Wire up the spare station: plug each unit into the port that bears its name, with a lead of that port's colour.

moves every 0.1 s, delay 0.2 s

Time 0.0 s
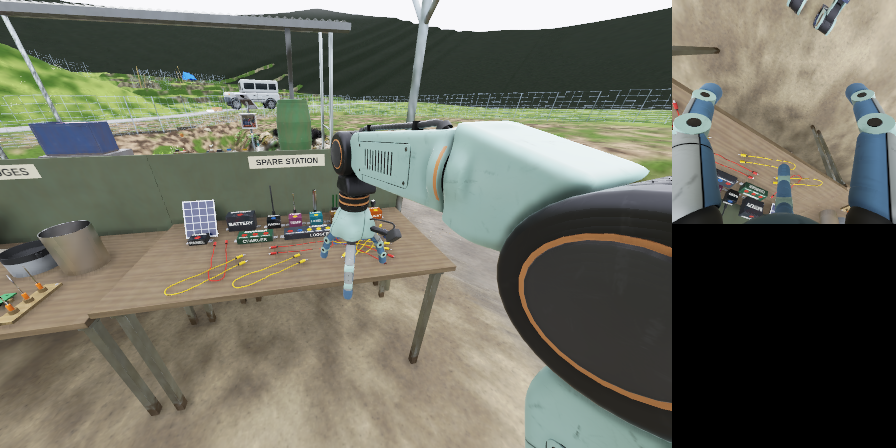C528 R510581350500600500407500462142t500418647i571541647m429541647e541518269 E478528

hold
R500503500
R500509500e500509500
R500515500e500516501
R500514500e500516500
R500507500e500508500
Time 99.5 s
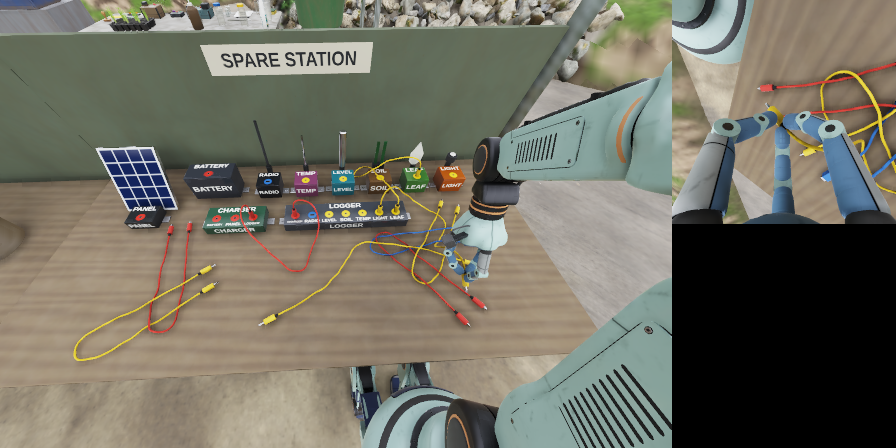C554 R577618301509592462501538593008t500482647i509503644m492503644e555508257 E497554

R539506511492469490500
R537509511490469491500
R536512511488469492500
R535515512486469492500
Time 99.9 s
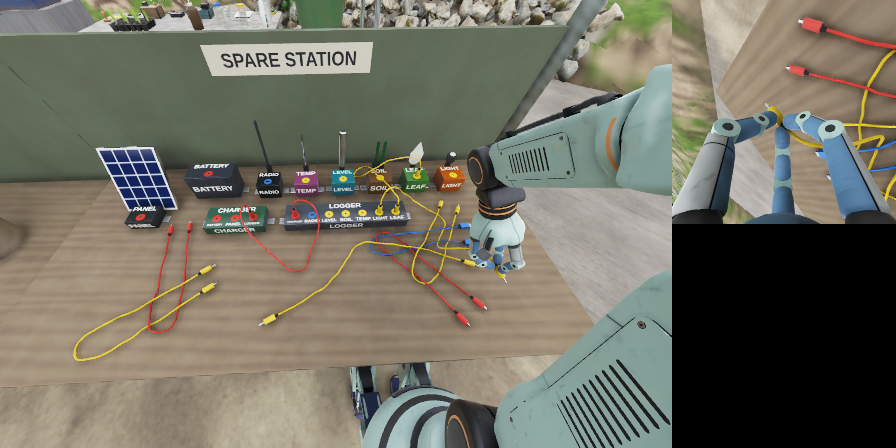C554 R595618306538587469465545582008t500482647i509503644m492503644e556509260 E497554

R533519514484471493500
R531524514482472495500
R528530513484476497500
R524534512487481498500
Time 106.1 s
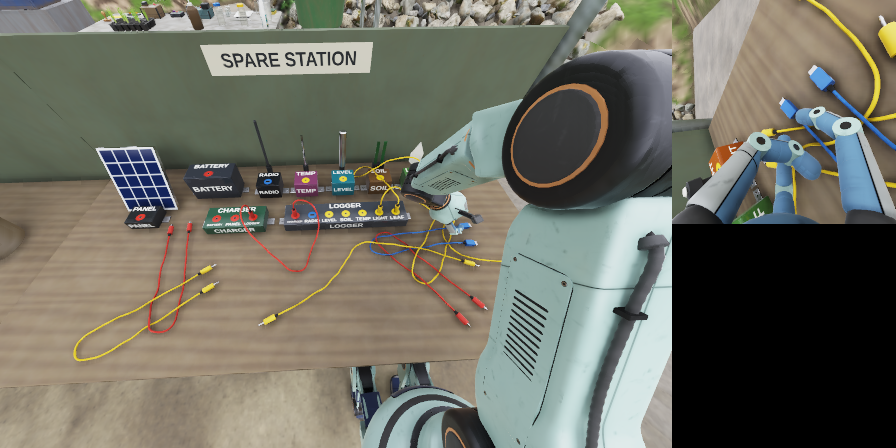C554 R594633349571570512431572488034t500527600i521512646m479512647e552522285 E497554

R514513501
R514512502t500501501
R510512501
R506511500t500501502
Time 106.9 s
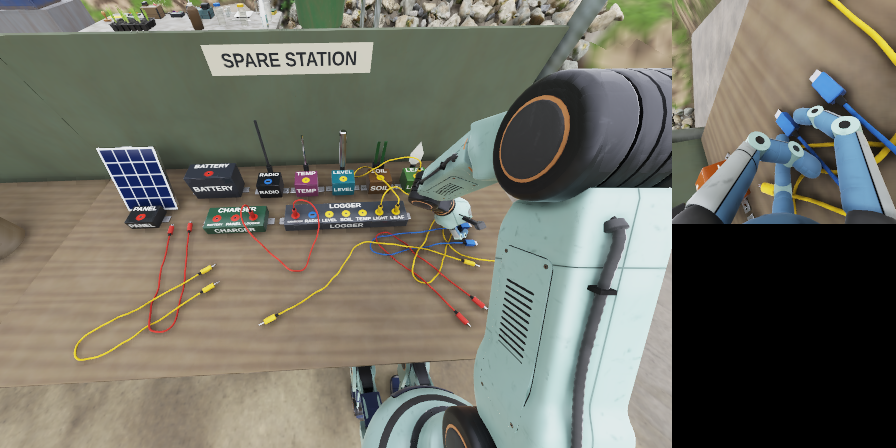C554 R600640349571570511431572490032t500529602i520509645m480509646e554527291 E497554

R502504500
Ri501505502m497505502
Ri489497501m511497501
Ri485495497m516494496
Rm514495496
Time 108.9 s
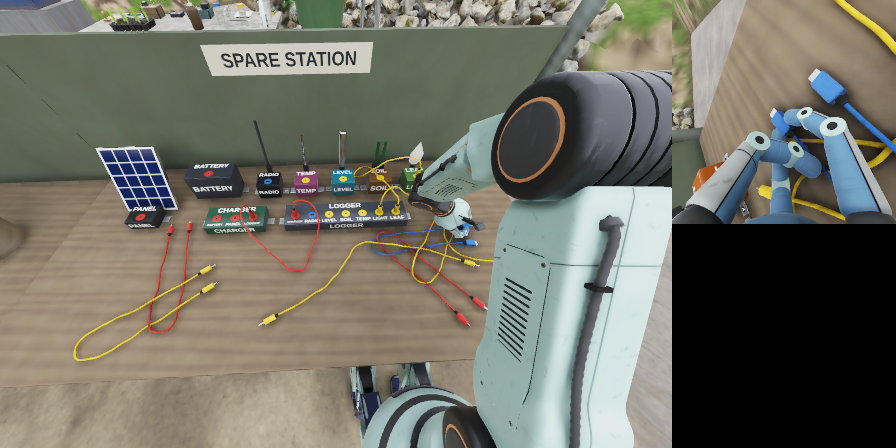C554 R600641349571570511431572490021t500529602i514500645m487500645e554528291 E497554

Rt500500499
hold
hold
hold
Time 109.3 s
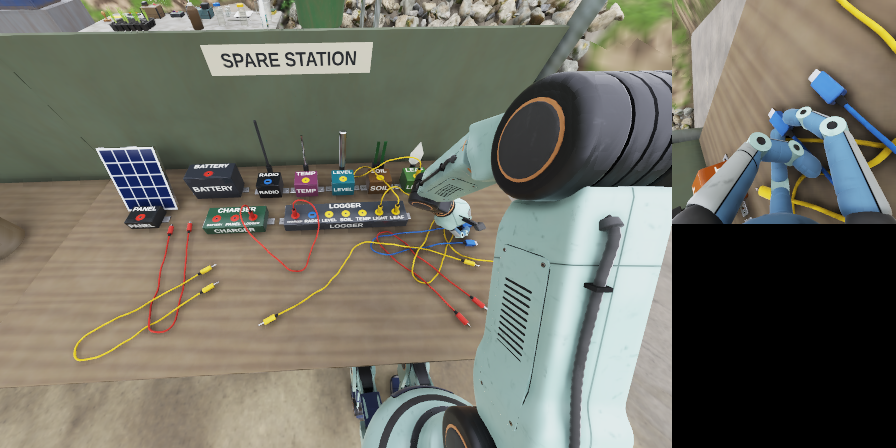C554 R600642349571570511431572490021t500529602i514500644m486499644e554528291 E497554

hold
R495484499
R489468497501500500500
R480458494509502501500
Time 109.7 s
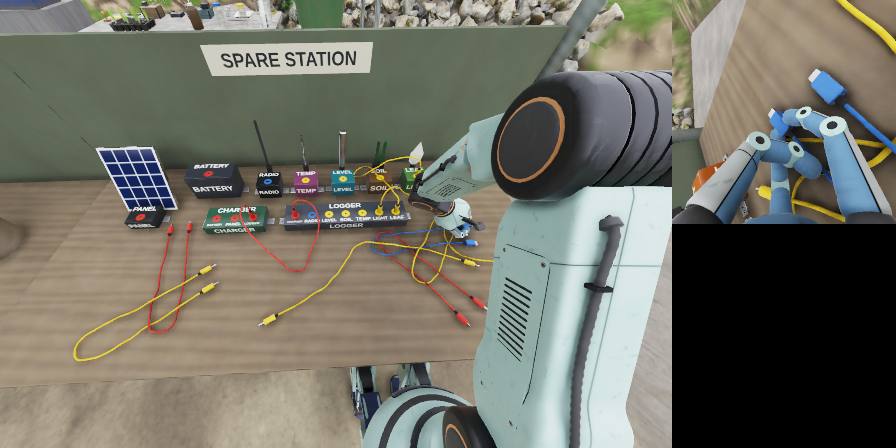C554 R600641349571570511431572490021t500529601i513500644m486499644e554528291 E497554

R473457493516503503500
R466461493521504506500
R463467493524505509500
R460472494525505511500
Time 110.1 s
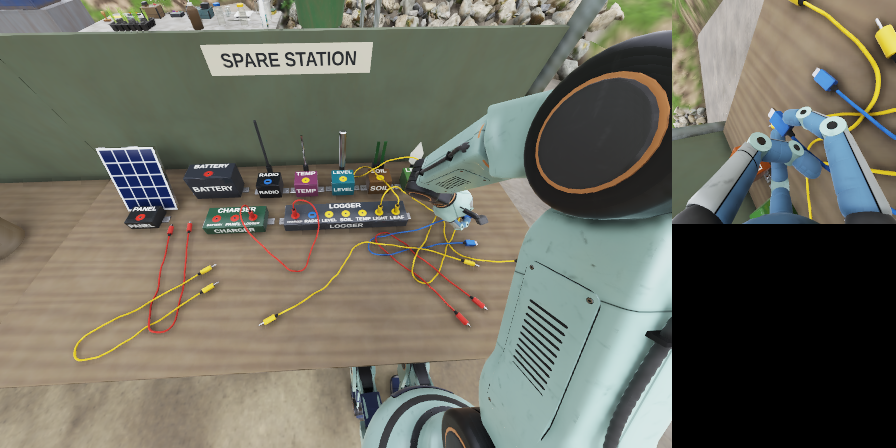C554 R592625348570569518429571500021t500529601i513500644m486499644e552517278 E497554

R458478495524505513500
R457483496523506515500
R457486497522506517500
R457489499521506518500
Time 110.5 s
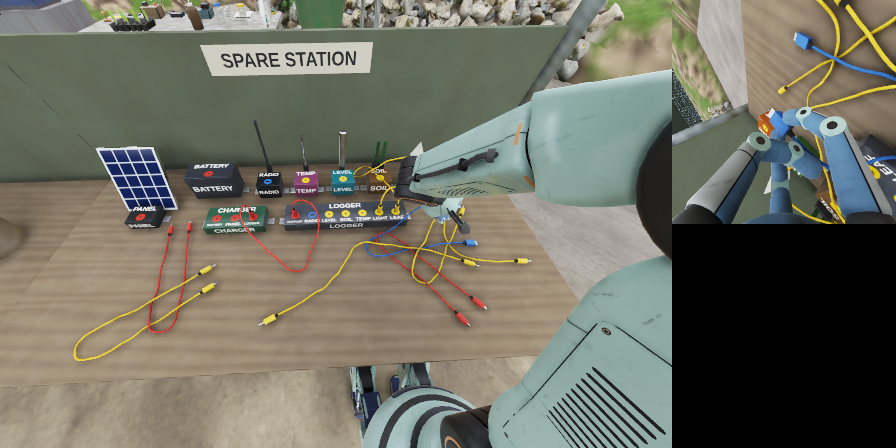C554 R575613345561569538421554529021t500529601i513500644m486499644e551509261 E497554

R457492500519506519500
R457494501518507521500
R457496502516508522500
R456498503515508524500
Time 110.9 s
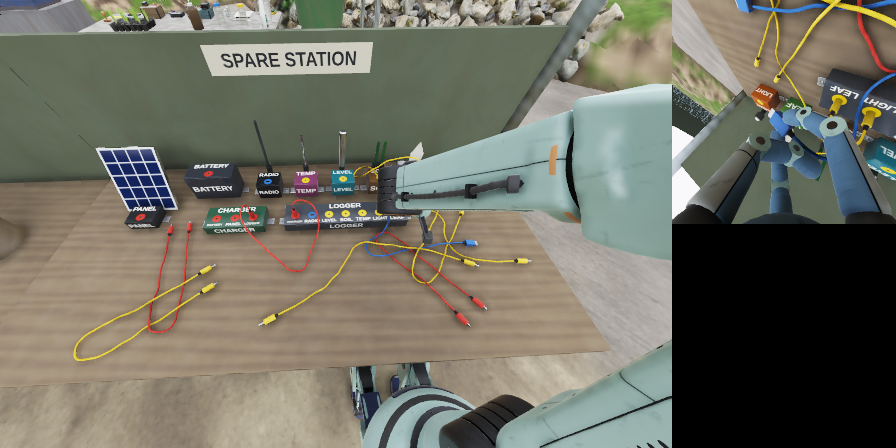C554 R555608345547569555415519549021t500529601i513500644m486499644e552506251 E497554

R457500504514508525500
R458502504511509525500
R457504505510510525500
R457506506509510526500
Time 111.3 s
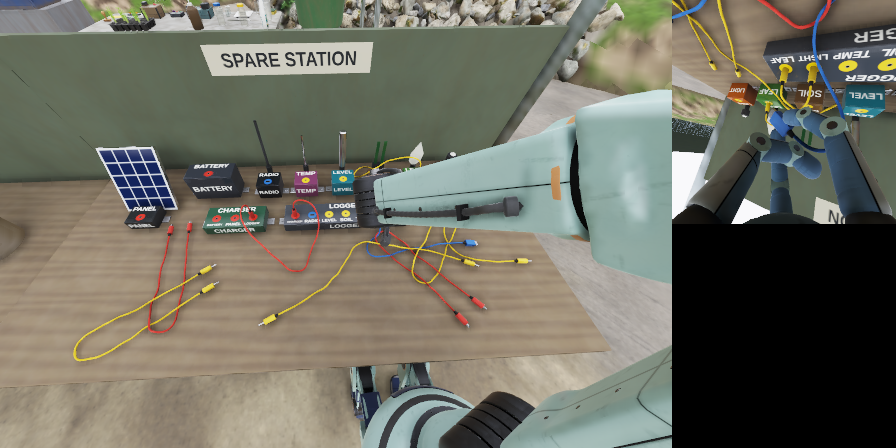C554 R536607346531568566422478559021t500529601i513500644m486499644e552506250 E497554

R458507506507510526500
R459508506505511527500
R459509506504512527500
R459511506503512526500
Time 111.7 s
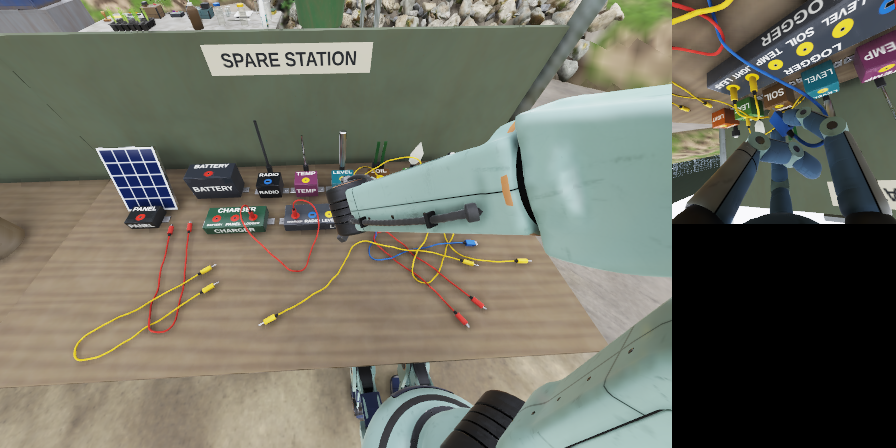C554 R517609349516569571447446565021t500529601i513500644m486499644e548507255 E497554

R460513507502512525500
R459516506500511523500
R459518504499509520500
R466518502500505512500
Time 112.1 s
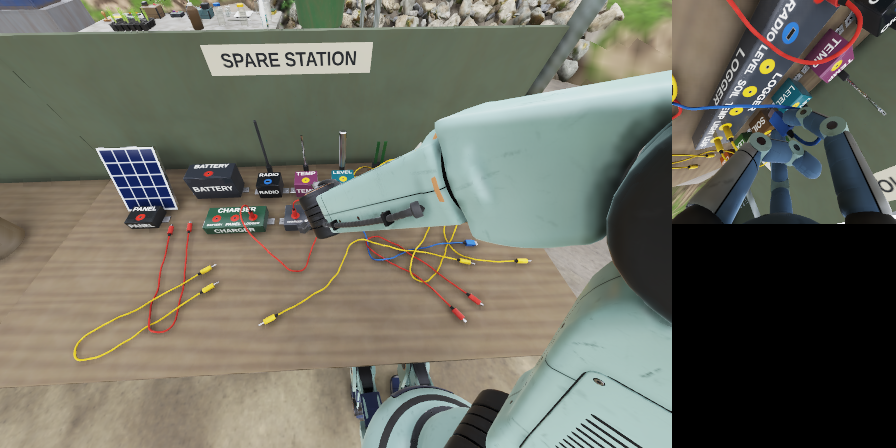C554 R499614351503569572484429569021t500529601i513500644m486499644e541510262 E497554

R475517500
R485512500
R494506500
R499502500
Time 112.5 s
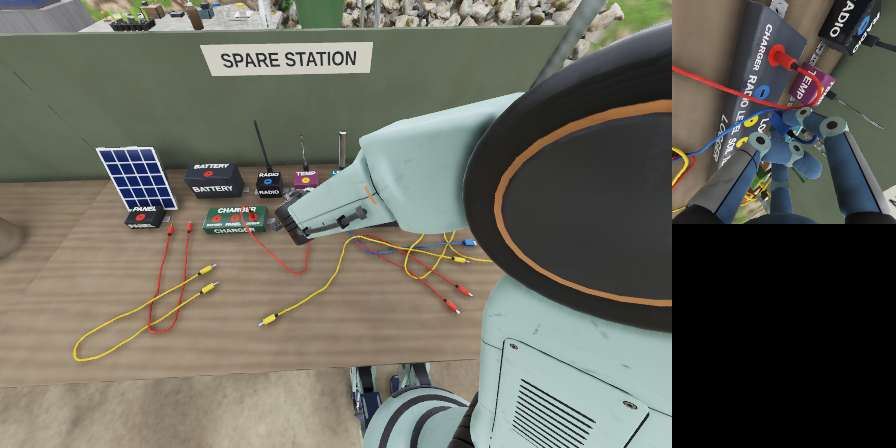C554 R484622352497570571504429570021t500529601i513500644m486499644e532515269 E497554

hold
hold
R500500500
hold
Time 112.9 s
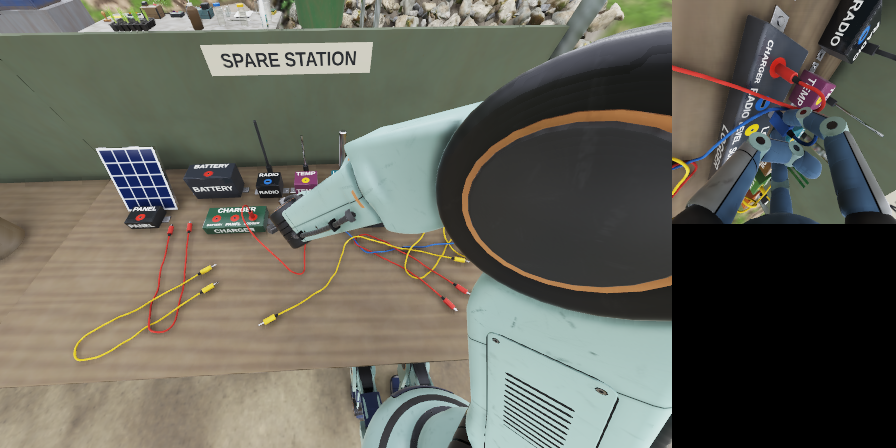C554 R482623352497570572504429570021t500529601i513500644m486499644e531516270 E497554

hold
hold
hold
hold
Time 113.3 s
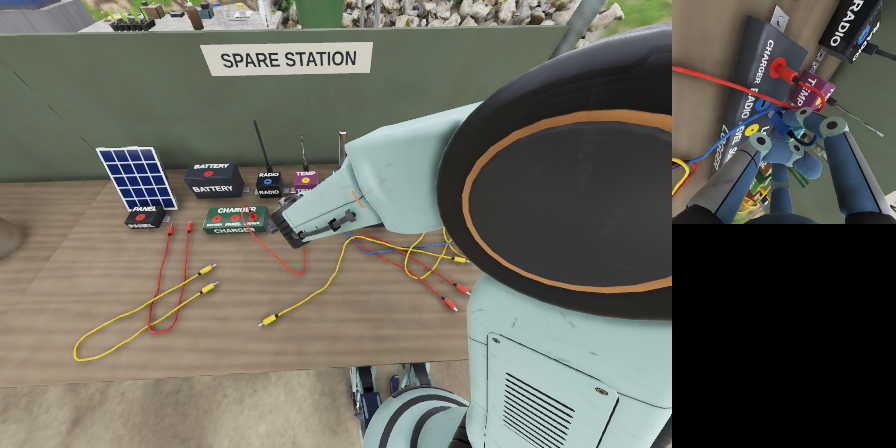C554 R482623352497570572504429570021t500529601i513500644m486499644e531516270 E497554

R500505489500499499500
R500510481500498498500
R500510485
R500508494
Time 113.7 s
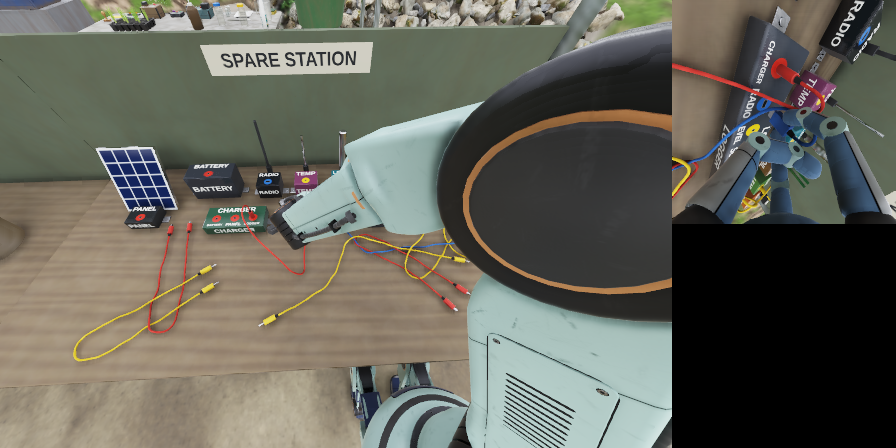C554 R483624350497570571503429570021t500529601i513500644m486499644e531516269 E497554

R500506500
R499503501
R493501501
R487500502
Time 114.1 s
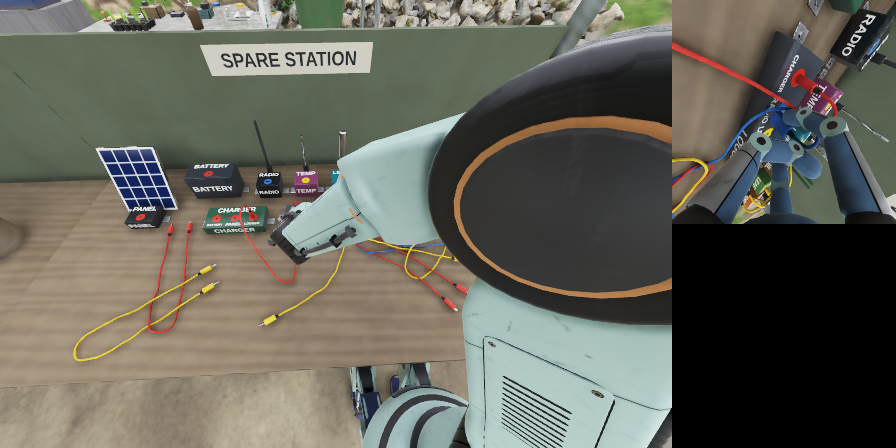C554 R483628347497570571501428570021t500529601i513500644m486499644e529516270 E497554

R482500504
R480500504
R481500504
R485500503
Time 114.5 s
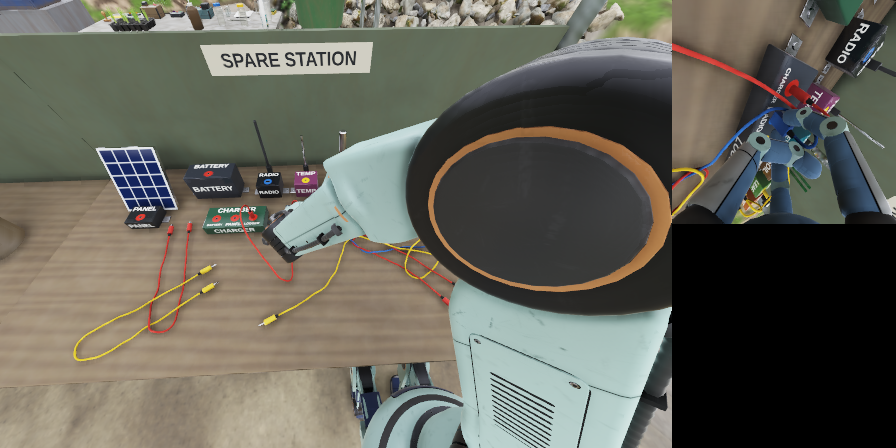C554 R478628348497570572501428570021t500529601i513500644m486499644e526518271 E497554

R496498500
R506496499
R512493504
R514491508
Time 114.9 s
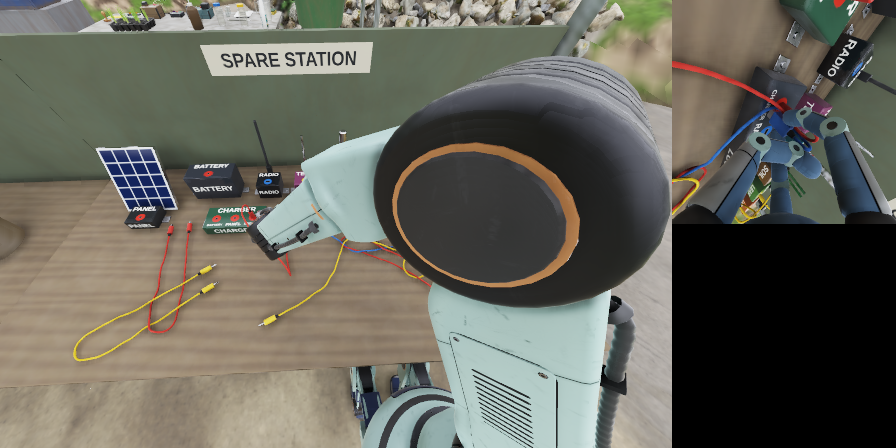C554 R472628349497570571501429570021t500528601i513500644m486499644e524520272 E497554

R518491508
R521493506500500499500
R515497504
hold
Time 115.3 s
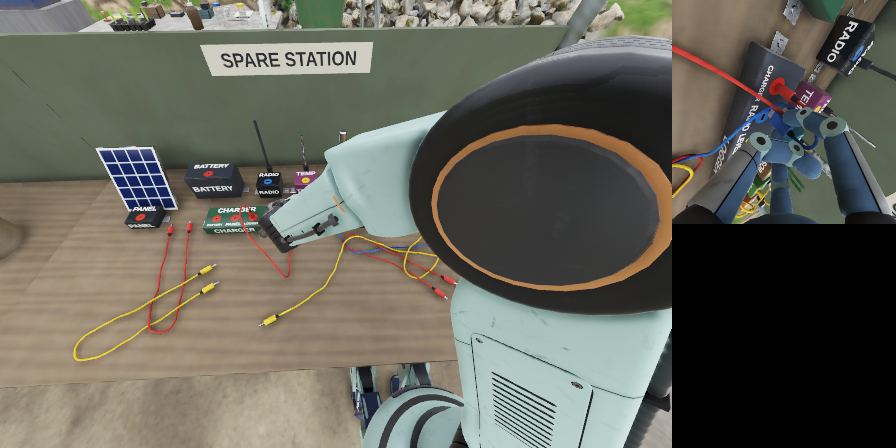C554 R478624351496570571501429570021t500529601i513500644m486500644e528517270 E497554

hold
R500501500
R500501500
hold
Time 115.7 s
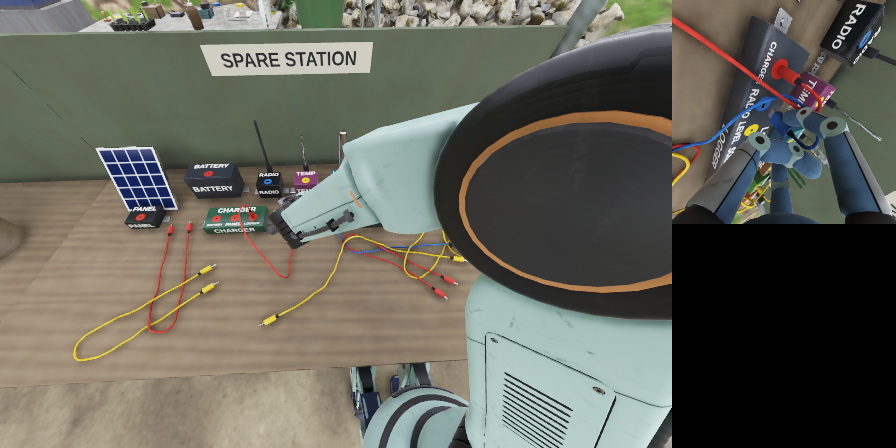C554 R482624352497570571501429570021t500529601i513500644m486500644e530516270 E497554

hold
hold
R500503500500498500500
R500506499500496500500
R500507499500496500500
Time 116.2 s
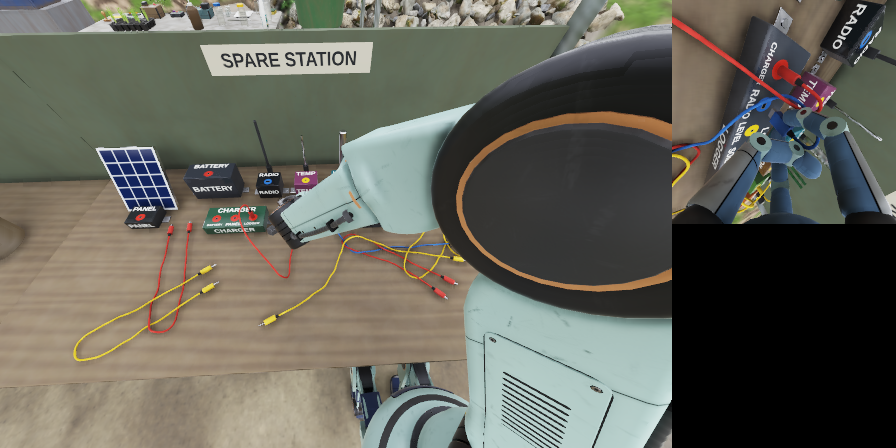C554 R482624352497570572501428570021t500529601i513500644m486500644e530516270 E497554

R500507499500496500500
R501507501
R502505503
R502504504
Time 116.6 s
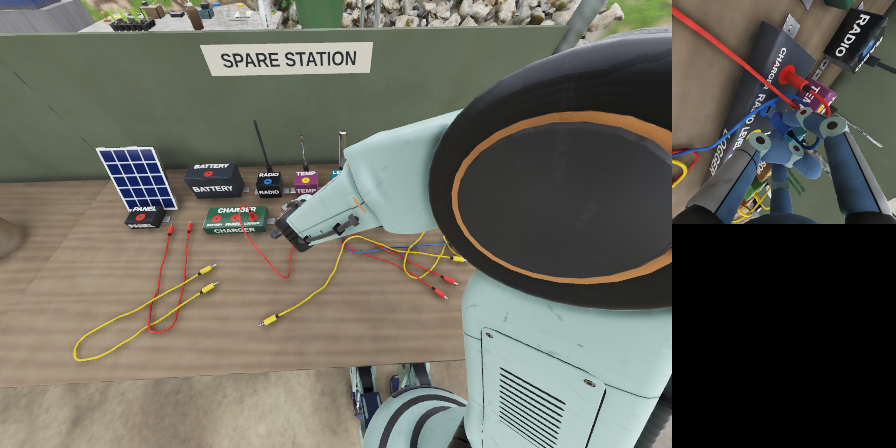C554 R482627352493570571496429570021t500529601i513500644m486500644e530517271 E497554

R502504504
R501505502
R500506500
R500507499
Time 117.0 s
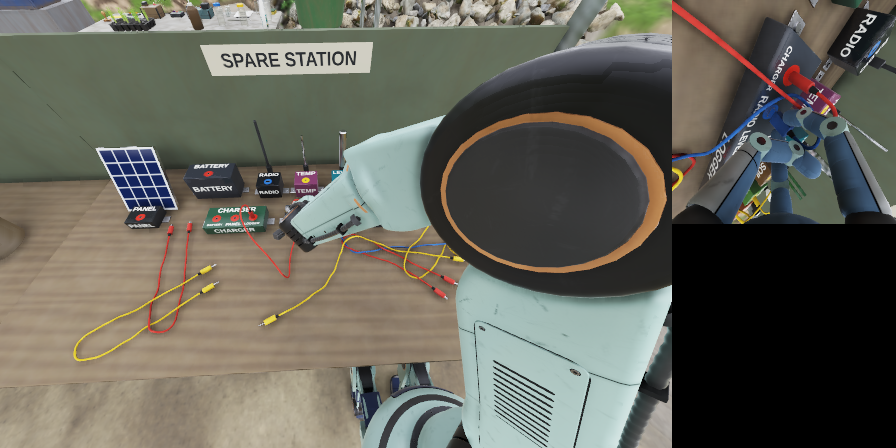C554 R483629353492570571496429570021t500529601i513500644m486500644e530518272 E497554

R500508499500500500500
hold
hold
hold
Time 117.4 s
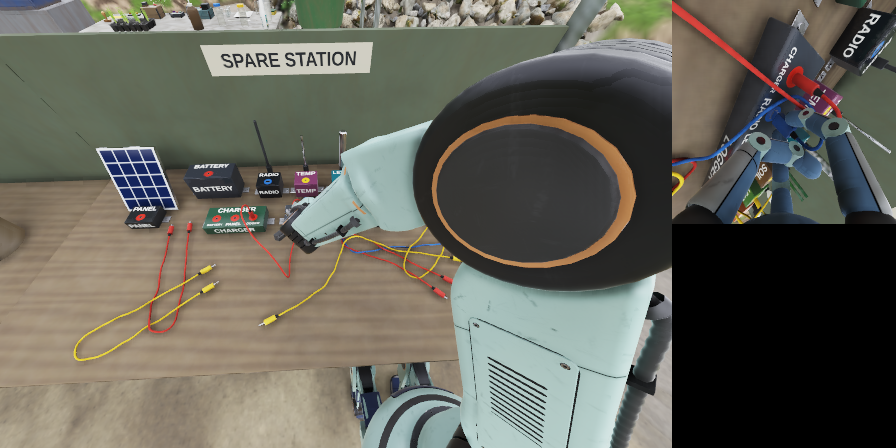C554 R483630353492569572496428569021t500529601i513504645m486501644e529519273 E497554

hold
hold
R499506501
R499509500
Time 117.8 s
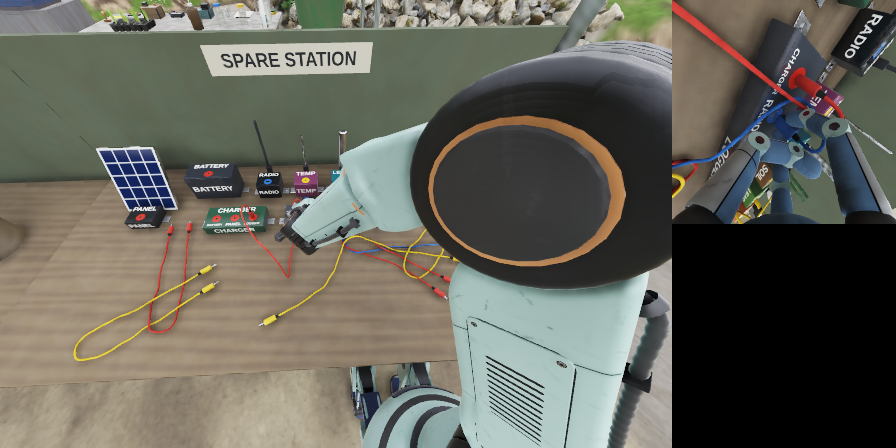C554 R483631353492569572496428569021t500529601i513504645m486501644e529519274 E497554

R499510500
R500509500
hold
hold
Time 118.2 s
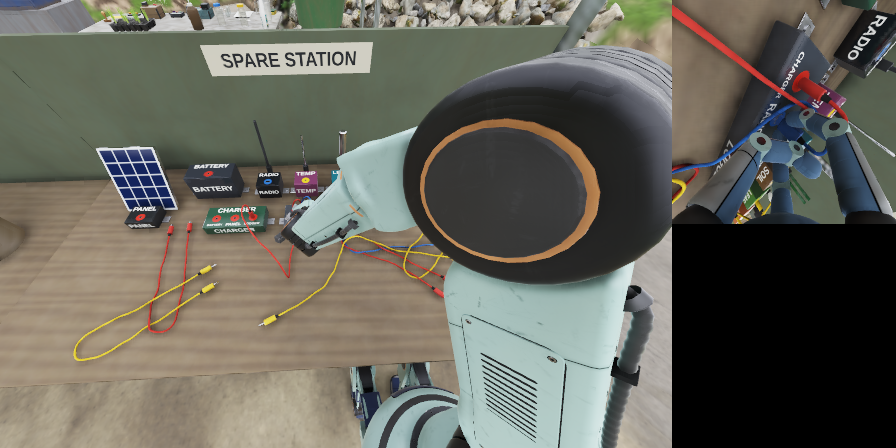C554 R483632353492569572496428569021t500529601i513504645m486502644e528520275 E497554

hold
Rt500500501i510506500m490506499
Ri509505498m491505498
R499505501i510505498m490505498
Ri506503500m493504500
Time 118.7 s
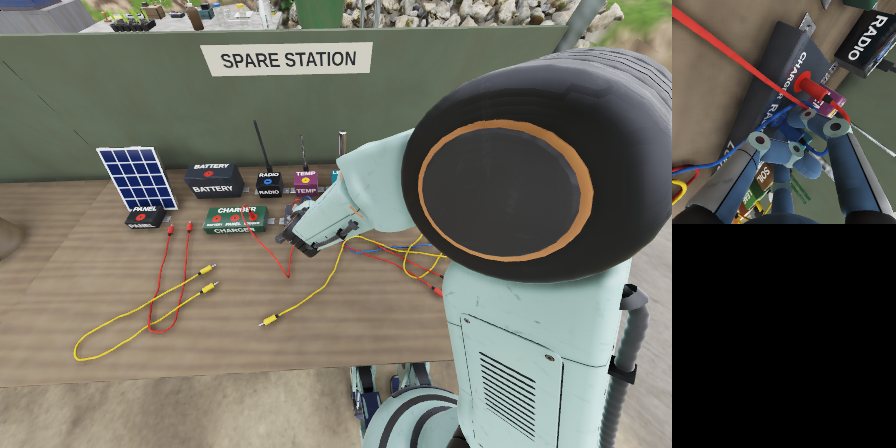C554 R483633353492569572496428569023t500529601i514506645m486505644e528520275 E497554

Ri500501502m500502503
Rt500500499i497500503m504501504
Ri496499502
hold
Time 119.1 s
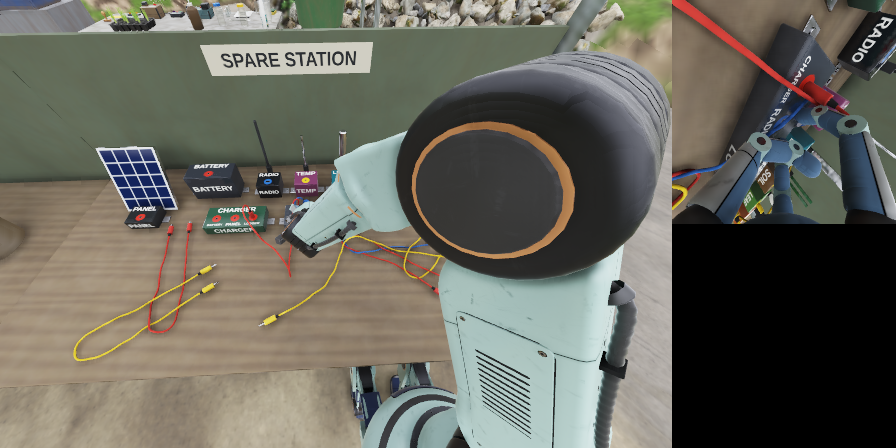C554 R483634353492570571496428570037t500529602i523511644m476510643e527520275 E497554

Rt500500501i498499501m502500501
hold
Rm501500500
hold
R500499500
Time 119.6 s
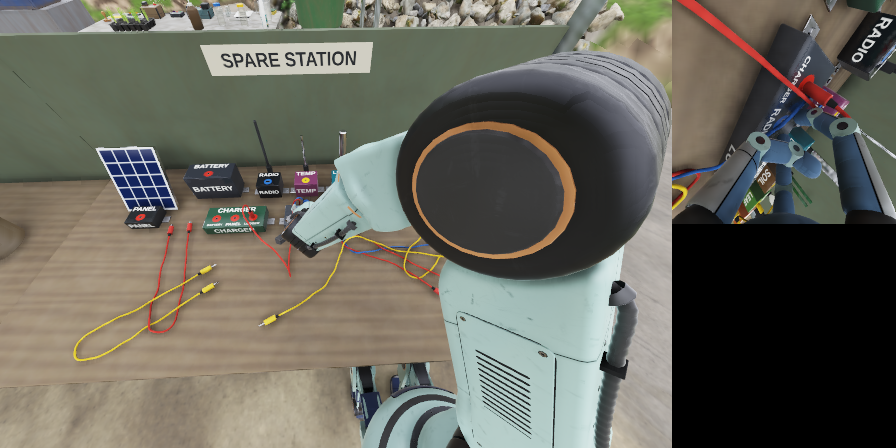C554 R483634353492570571496428570032t500529602i518510647m481510647e527520275 E497554

R501491500
R501484500
R501482500
R501485501
R501492501
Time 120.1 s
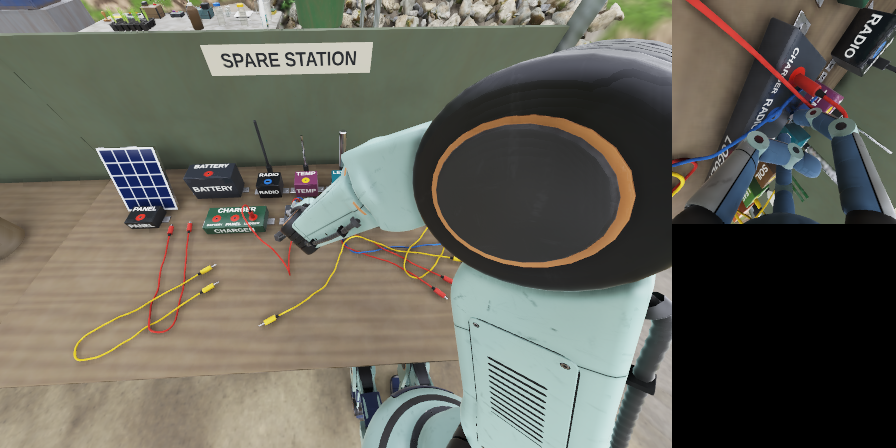C554 R483629353492570571496428570031t500529602i518510647m481510646e529518273 E497554

hold
R500500500
hold
Ri491495500m508496500
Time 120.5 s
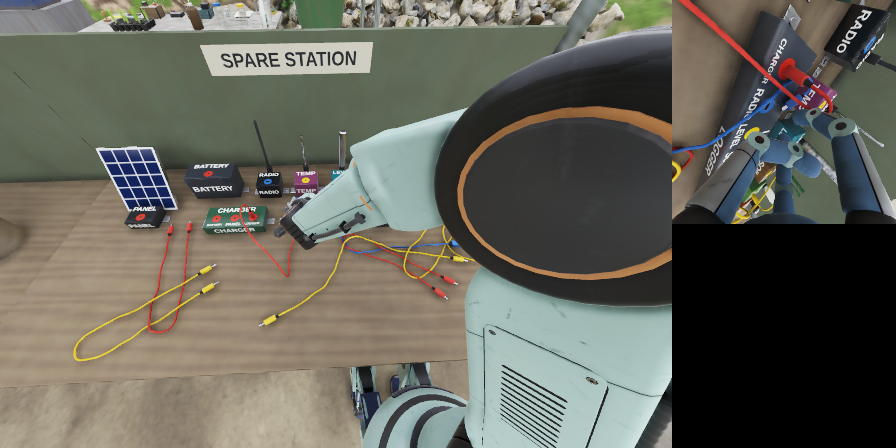C554 R483626353492570571496428570031t500529602i518510647m481510646e531517271 E497554

Ri487493498m512494499
Ri487493497m513493498
hold
Rm505497498
hold
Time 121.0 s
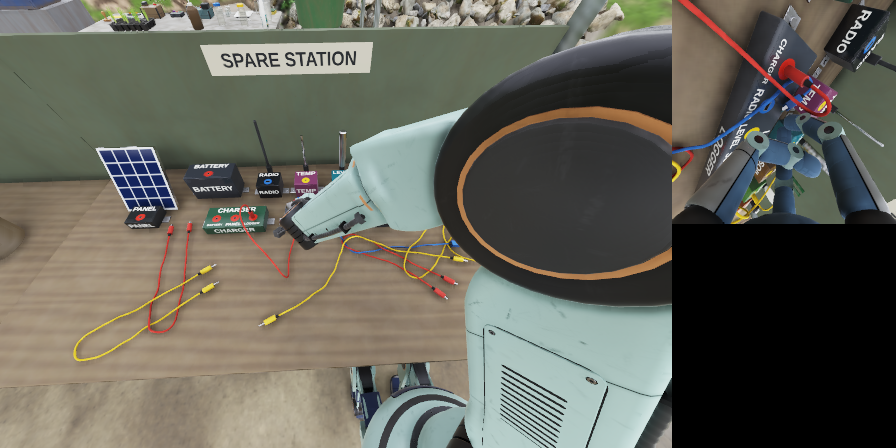C554 R483626353492570571496428570014t500529602i507504645m492504646e531517271 E497554

hold
hold
Rt500500499
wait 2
R500505499
R500511498t500500501
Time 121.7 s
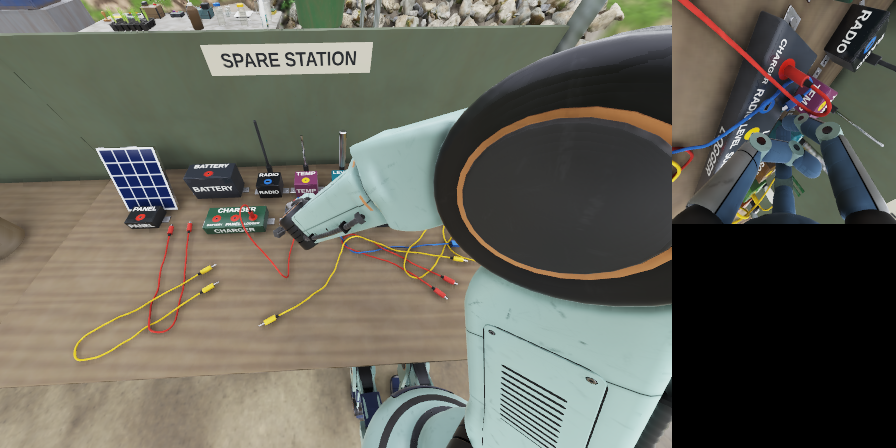C554 R483626353492570571496428570013t500529602i506503645m493503645e531517271 E497554

R500513498
R500511498
R500507499
hold
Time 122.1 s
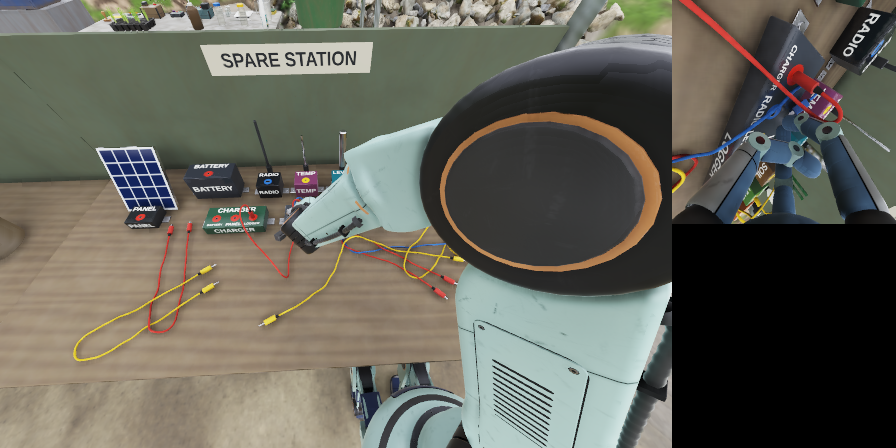C554 R483630352492570571496428570013t500529602i506503645m493503645e529518273 E497554

hold
Rt500500499
R500499500t500488522i505504501m496503501
R500495499t500452543i514509501m486509501
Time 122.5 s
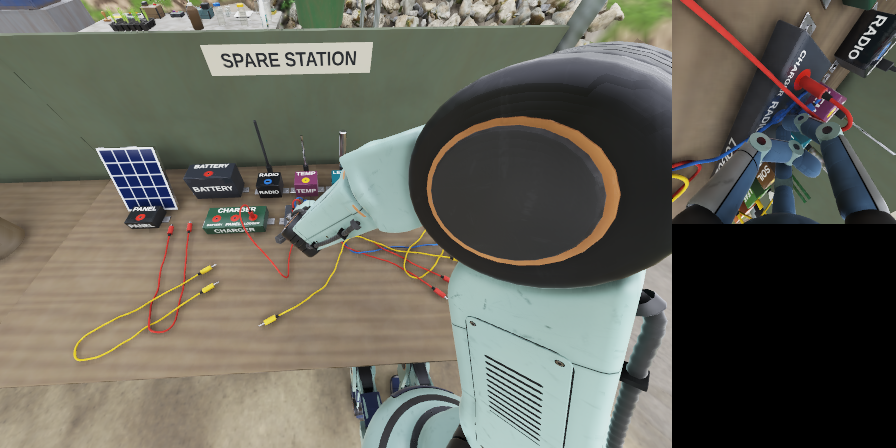C554 R483632352492570571496428570013t500529603i506503645m493503645e529519274 E497554

R500490497t500451539
R501483494t500465520i510506501
R501477492t500486505i505503501
R501471489
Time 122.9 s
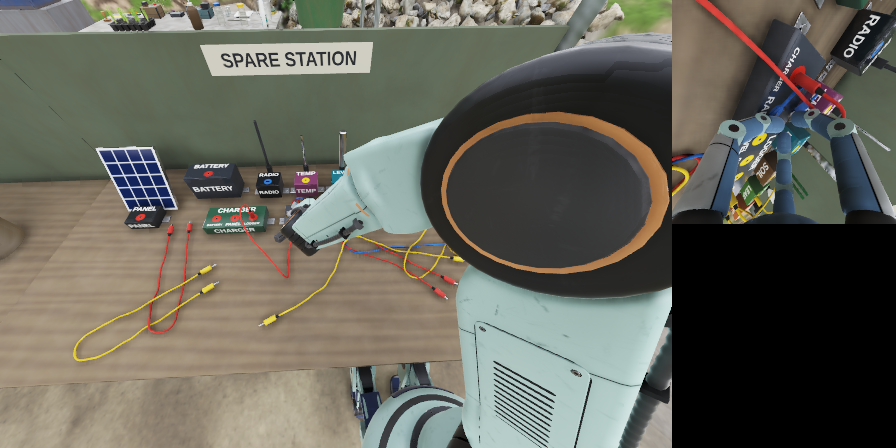C554 R483629351492570571496428570021t500485644i518510646m482510646e530518272 E497554

R501468487
R501471489t500498500
R501477492t500498500
R500487496
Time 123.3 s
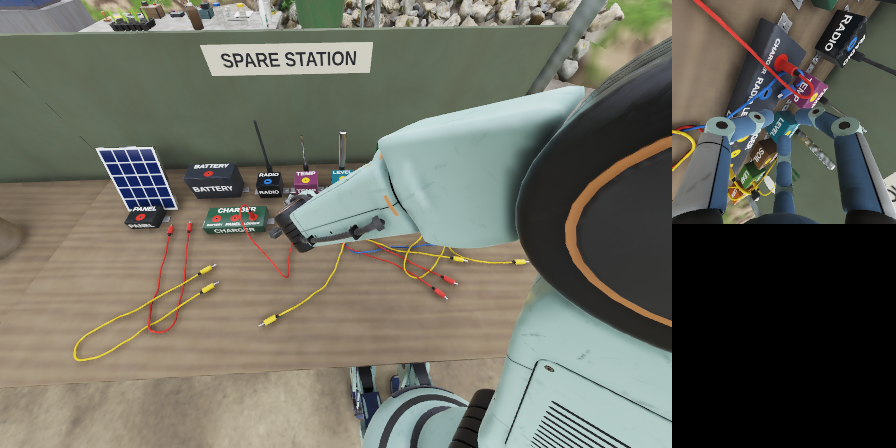C554 R484616347492570571496428569030t500478646i521512647m479512647e536512264 E497554

R500494498
hold
hold
hold
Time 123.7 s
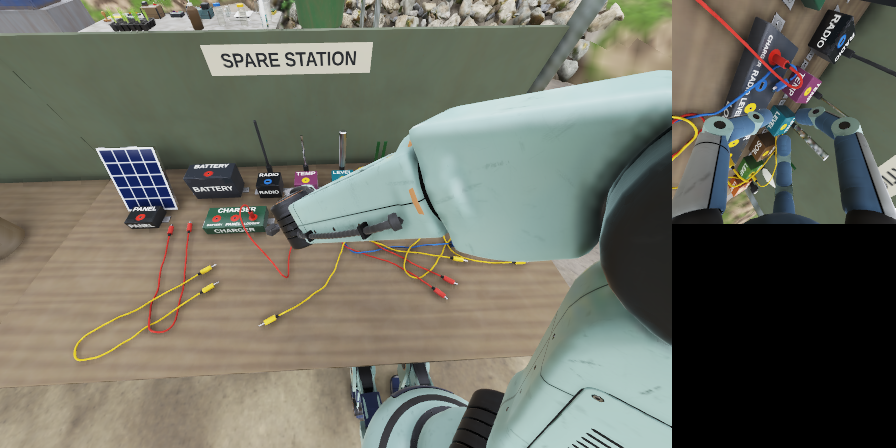C554 R484611345492570571496428569032t500476646i521512647m479512647e540510260 E497554

R501497504497510507500
R501495507493520513500
R501497509491525516500
R501500509491527516500
R500500510490528516500
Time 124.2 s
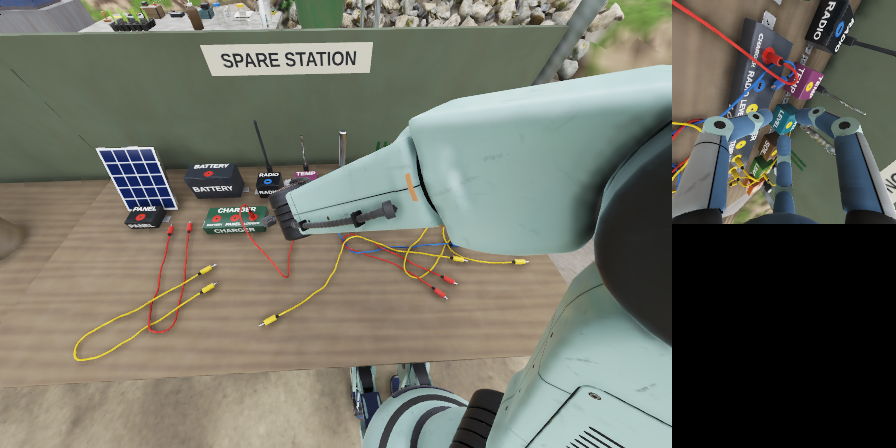C554 R484610346496572569514432572032t500476646i521512647m479512647e539510260 E497554

R500501510490528517500
R501502510490528517500
R502502510489527517500
R502503510489527517500
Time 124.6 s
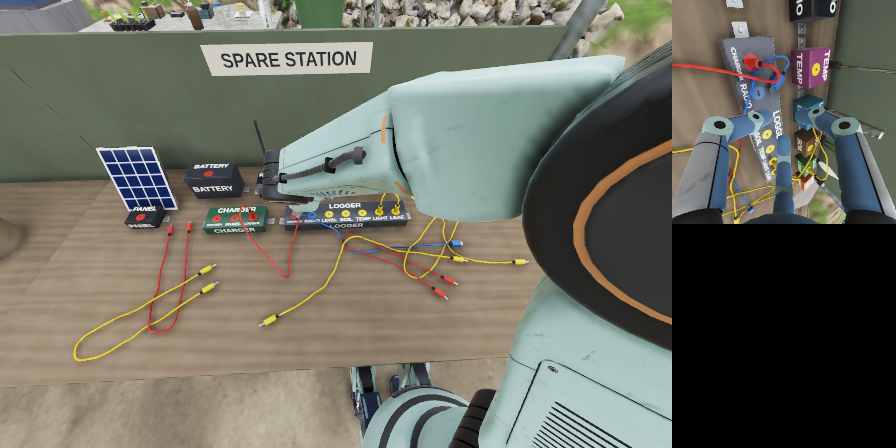C554 R485610350503582557558451566032t500476646i521512647m479512647e536512264 E497554

R501503510489527517500
R501503511488527517500
R501503511488526517500
R502504510487526518500
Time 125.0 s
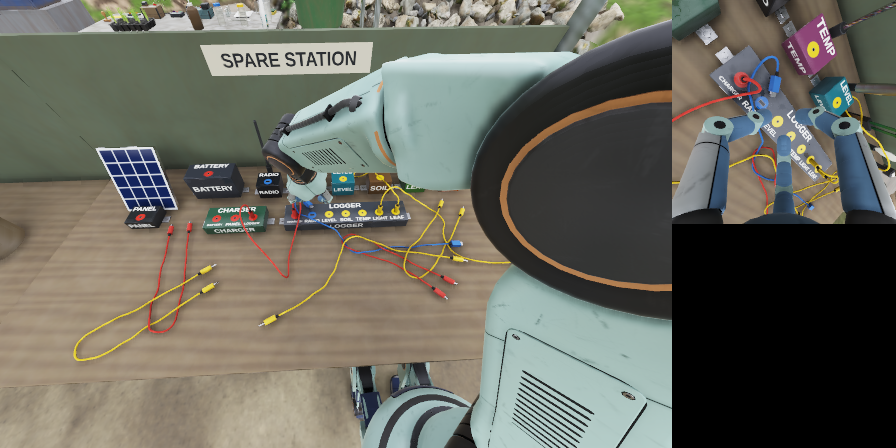C554 R485612354502591541590480540032t500476646i521512647m479512647e535515270 E497554

R502505510487526518500
R502505511486526518500
R502505511486525518500
R502506511486524518500
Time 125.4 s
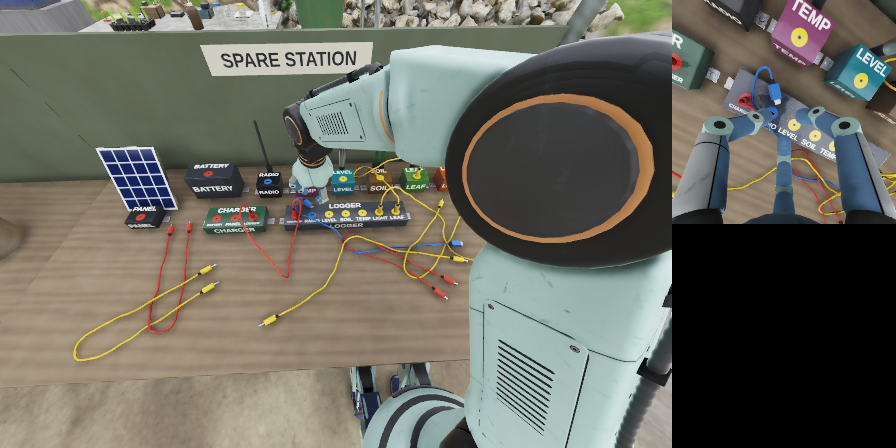C554 R486613359491597524600509502032t500476646i521512647m479512647e535519276 E497554

R502506511485524518500
R501507511484524519500
R501509511484523518500
R500510511487519515500
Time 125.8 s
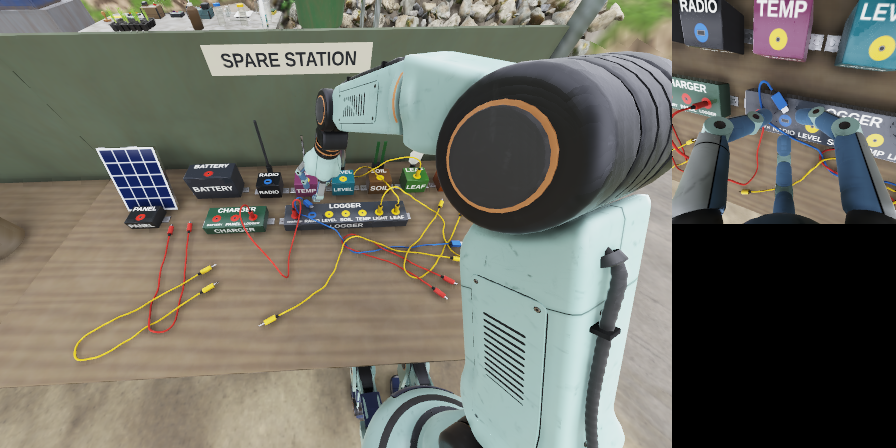C554 R486616363472595510587530462032t500476646i521512647m479512647e537523283 E497554

R498511510490514512500
R498509507495507507500
R498505502
R499502500500500500500
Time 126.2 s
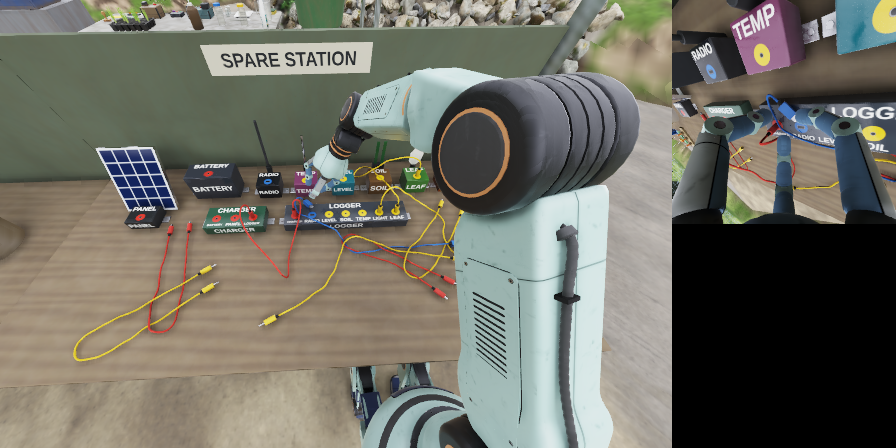C554 R485620367453588503564537432032t500476646i521512647m479512647e539528291 E497554

R499501500
R500501500
hold
hold
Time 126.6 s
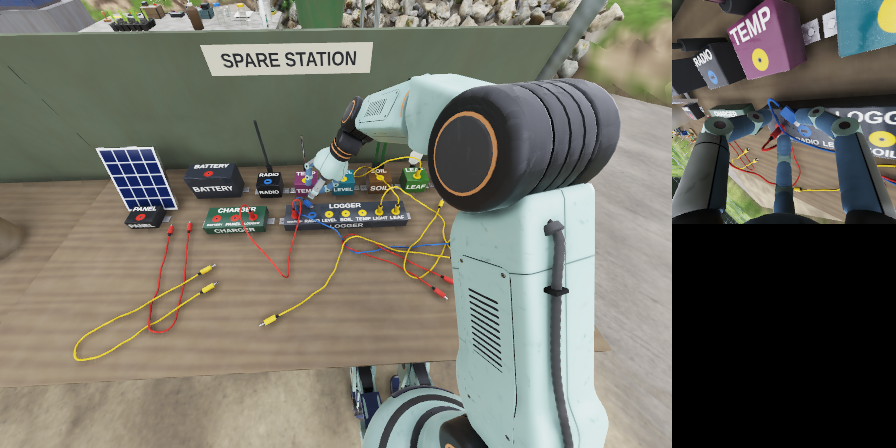C554 R485621368451587502562537431032t500476646i521512647m479512647e539530292 E497554

Rt500509500
Rt500523494
Rt500530483
Rt500532473
Rt500527473
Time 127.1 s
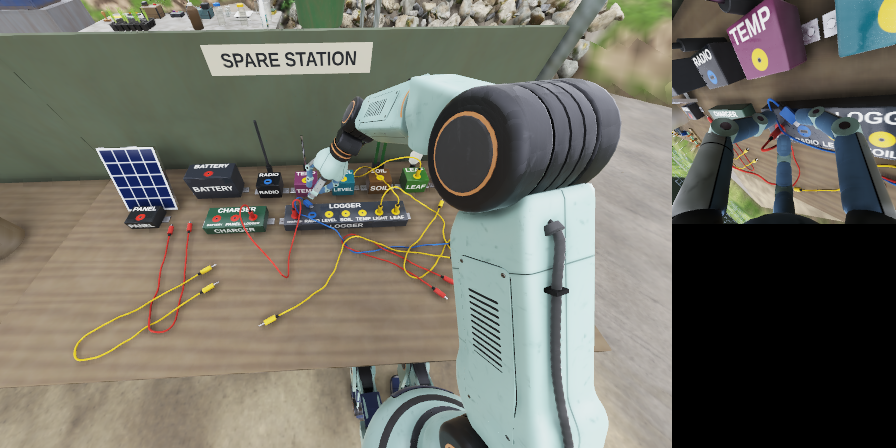C554 R485621368451587502562537431025t500486645i521512647m479512647e539529292 E497554

Rt500520478
Rt500512485
Rt500505488
hold
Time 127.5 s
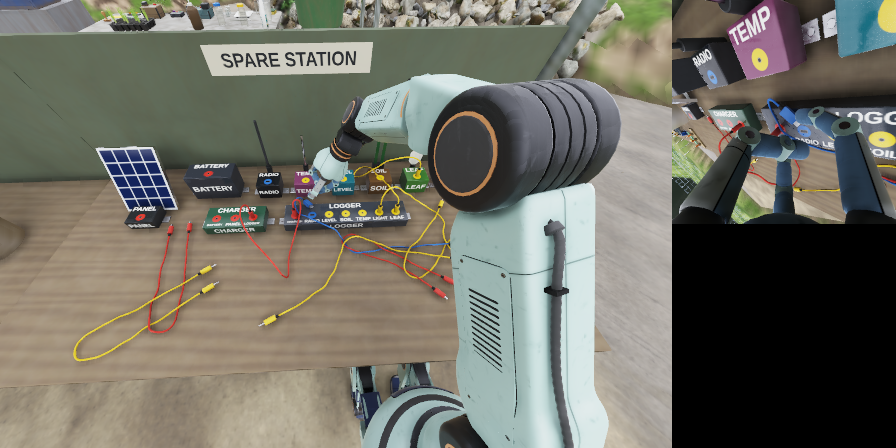C554 R485621368451587502562537431031t500524615i521512647m479512647e539529292 E497554

Rt500500494
Rt500499496
hold
R499501500
